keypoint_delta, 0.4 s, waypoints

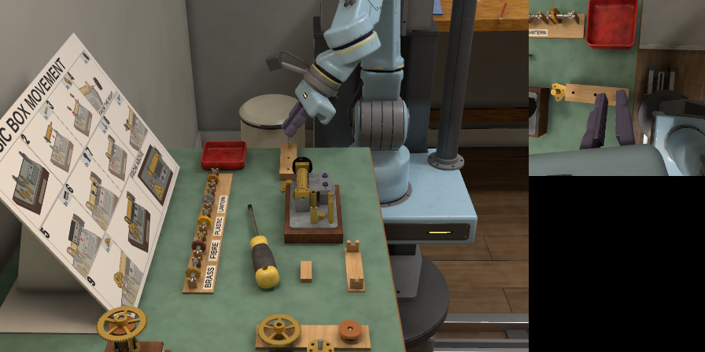R 25 582 1121, -59 80 -13, -21 0 98, 13. Base. Camera 641, -2 52 85, 100 4 0

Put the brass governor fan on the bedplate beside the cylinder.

R501500500497500513503500488 B500500500
